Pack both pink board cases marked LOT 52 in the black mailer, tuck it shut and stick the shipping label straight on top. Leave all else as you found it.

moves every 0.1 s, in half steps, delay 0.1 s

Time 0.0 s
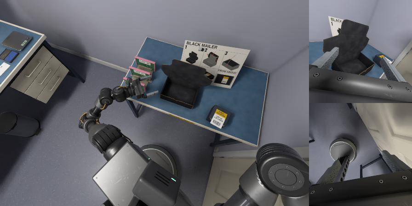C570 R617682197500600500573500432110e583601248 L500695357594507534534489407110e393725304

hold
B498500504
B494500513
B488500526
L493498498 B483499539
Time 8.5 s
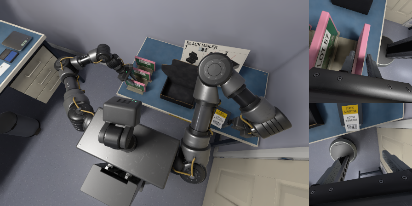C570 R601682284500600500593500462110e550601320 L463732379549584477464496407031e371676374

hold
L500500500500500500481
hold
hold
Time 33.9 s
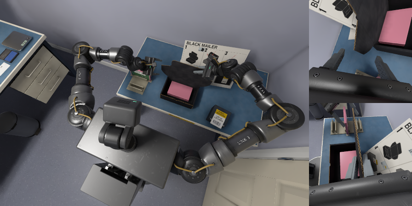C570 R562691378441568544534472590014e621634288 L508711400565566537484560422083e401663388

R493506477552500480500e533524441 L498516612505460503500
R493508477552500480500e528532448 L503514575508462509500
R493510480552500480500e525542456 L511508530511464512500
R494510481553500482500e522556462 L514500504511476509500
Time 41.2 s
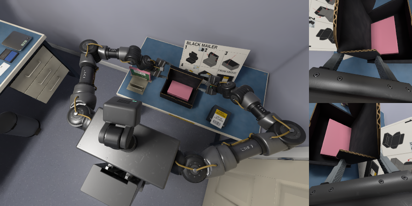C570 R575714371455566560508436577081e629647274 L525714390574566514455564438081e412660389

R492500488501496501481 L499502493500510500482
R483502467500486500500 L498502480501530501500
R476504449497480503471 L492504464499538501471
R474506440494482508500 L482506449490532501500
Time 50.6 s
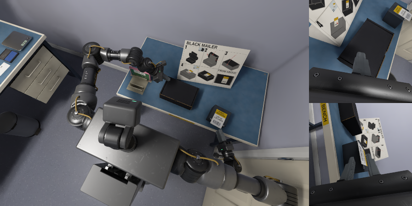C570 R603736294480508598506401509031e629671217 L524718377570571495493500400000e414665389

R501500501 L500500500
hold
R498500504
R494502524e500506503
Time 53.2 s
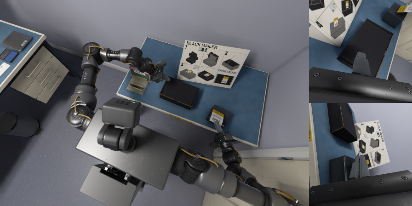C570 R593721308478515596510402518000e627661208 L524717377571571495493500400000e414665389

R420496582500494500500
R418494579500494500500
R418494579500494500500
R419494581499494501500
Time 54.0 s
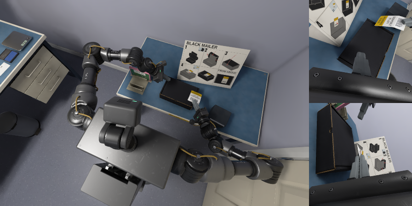C570 R561719341471516594510403520000e630685245 L524718377570571495493500400000e414665389

R411508569499496501500e461558613
R413516556497498503500e452560602
R441514534
R477506510
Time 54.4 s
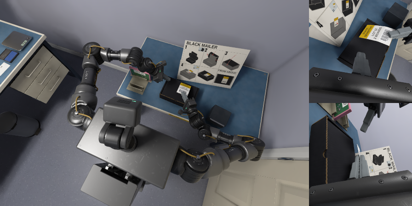C570 R543721356468517593510403521000e623697268 L524718377570571495493500400000e414665389

hold
hold
hold
R499500501
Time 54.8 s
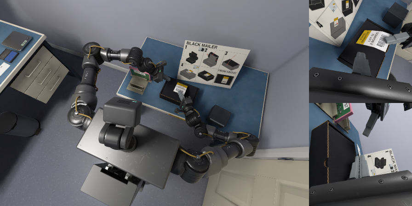C570 R541722357468517593510403522000e621699270 L524718377570571495493500400000e414665389

R499502501 L506504500
R499518499497502500500 L536518498
R499534496494502503500 L570532494e567516499
R499542496487502506500 L591542494
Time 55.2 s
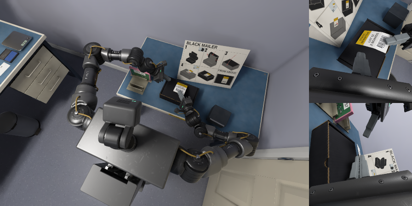C570 R540723357468518593510403522000e621700270 L526719377570571495493500400000e417666389

R499538496477500510500 L591544494500500500500
R496530496471500513500 L583554488
R496524496471500513500 L569558484
R497516497481500509500 L542550487
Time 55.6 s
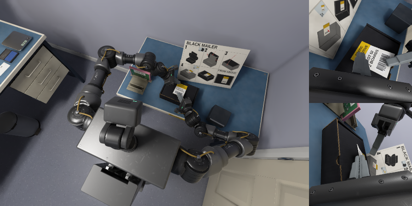C570 R540731356467529590516408535000e622698272 L544729375570571494492499400000e434672387

L517534492
L501516499
hold
R499500499
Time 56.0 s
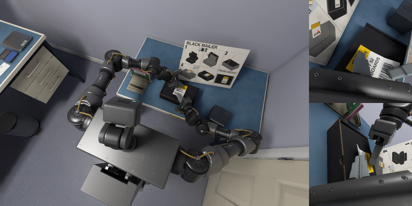C570 R540733356466535588520412542000e623694273 L550735373571570495493500400000e440677385

hold
hold
R499494499500498500512
R499490496
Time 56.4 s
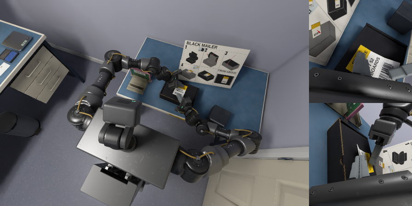C570 R540733356466535588520412542000e623694273 L550735373571570495493500400000e440677385

R500488479
R508490464500500500510
R535484461500494500500e531458451
R564474470500486500512 L499508499
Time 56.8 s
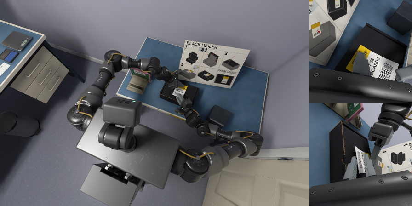C570 R540731352466535587519412543023e624694270 L550735373571570495493500400000e440677385

R586468479500482500500 L496498493
R597468483500480500512 L491488484
R601468484500480500500 L484486464
R599466484500478500512 L477490451
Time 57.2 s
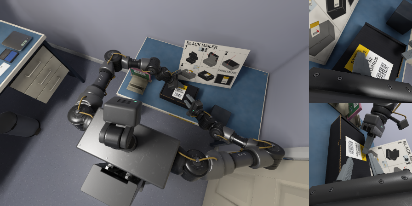C570 R555725347456534583514411544047e632676254 L549735372570571495493500400000e439676385

R599464484500478500500 L480510459
R597466486497480500512 L490522482
R600466486497480500500 L497520497
R593470487500480500500 L500506500
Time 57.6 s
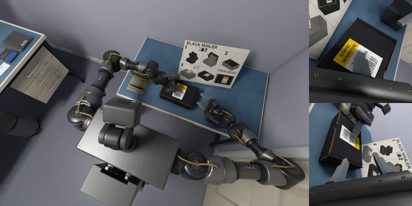C570 R575718343445535576508412546070e634665238 L546735365570571495493500400000e437678385

R559480490500486500500 L496496493
R523492498 L492486483
L485484465
R497498500 L477492453
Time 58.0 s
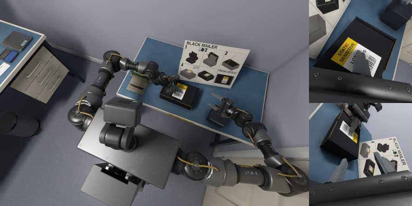C570 R588714341438535570504412547071e634662233 L545734363570571495493500400000e437678386

L481510461
L491522481
L497520494
hold
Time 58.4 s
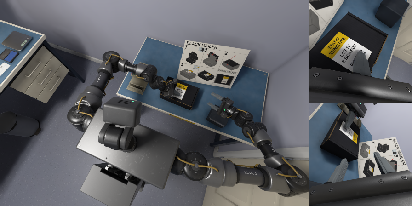C570 R588714341438535570503412547071e634662233 L542735356570571495493500400000e436679385

L500508500
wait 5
R500500500
hold
hold
hold
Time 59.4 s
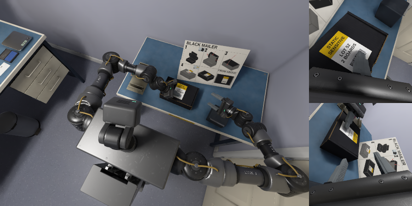C570 R588714341438535570503412547071e634662233 L542736356571570495493500400000e436680385

L487474501499500501519
L469442501499500501536e478446514
L442422504
L416432502501500501540
L405436502501502501540
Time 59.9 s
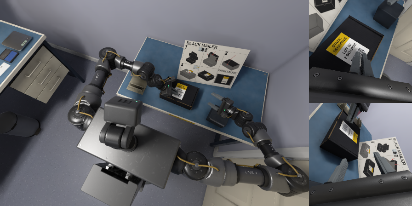C570 R588714341438535570503412547071e634662233 L536727357571571495493499400013e431672388

L405436502500502500540
L405438502500500500528
L411444502
L442462501
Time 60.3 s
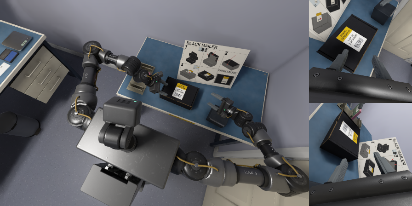C570 R588714341438535570503412547071e634662233 L517714357571571495493500400070e413662389

hold
L497498500
hold
hold
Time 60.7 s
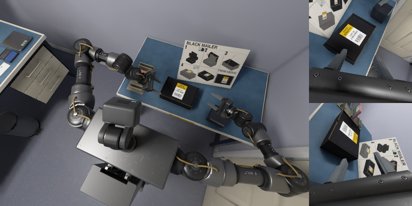C570 R588714341438535570503412547071e634662233 L509709357571571495493500400070e405658388

hold
hold
L497498500
L499496499
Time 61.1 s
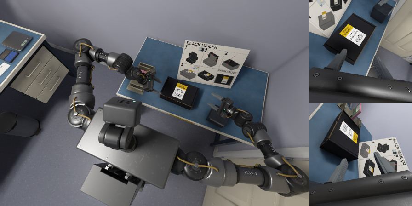C570 R588714341438535570503412547071e634662233 L509709357571571495493500400070e405658388

L499498499
hold
hold
hold
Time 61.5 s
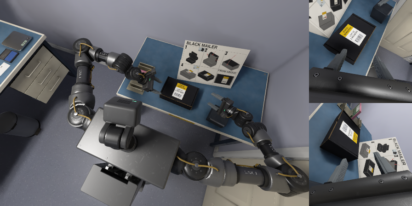C570 R588714341438535570503412547071e634662233 L509709357570571495493500400070e405657388

hold
hold
hold
hold
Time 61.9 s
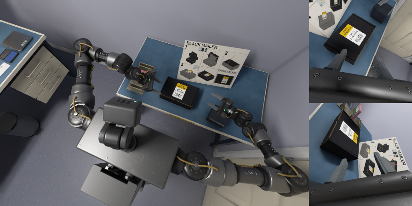C570 R588714341438535570503412547071e634662233 L509709357570571495493500400070e405658388

hold
hold
hold
hold
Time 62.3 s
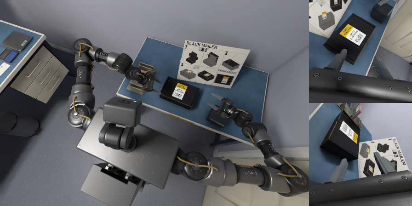C570 R588714341438535570503412547071e634662233 L509709357570571495493500400070e405658388

done
